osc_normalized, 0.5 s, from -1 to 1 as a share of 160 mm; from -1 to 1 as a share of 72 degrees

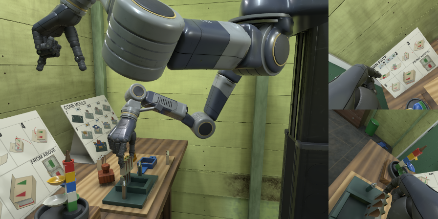R 453 62 123, 1 0 -100, 10 99 0, 36, tips 15 11 124, 15 79 125, 6 44 64, -10 41 57, -22 41 53. L 539 248 432, 0 0 -100, -100 0 0, 72, tips 15 12 123, 16 -105 124, 6 -44 74, -10 -40 66, -21 -39 60. Base. Camera 166 764 427, 21 -96 -18, -98 -22 -1

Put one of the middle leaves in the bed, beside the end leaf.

[-0.056, -0.037, -0.018, -0.001, 0.001, 0.057, 0.56, 0.000, 0.000, 0.000, 0.000, 0.000, 0.000, 0.000, 0.006, -0.009, 0.003, 0.008, -0.007, -0.002, 0.006, -0.011, 0.000, 0.000, 0.000, 0.000, 0.000, 0.000, -0.49, 0.000, 0.000, 0.000, 0.000, 0.000, 0.000, 0.000, 0.000, 0.000, 0.000, 0.000, 0.000, 0.000, 0.000, 0.000, 0.000, 0.000, 0.000]
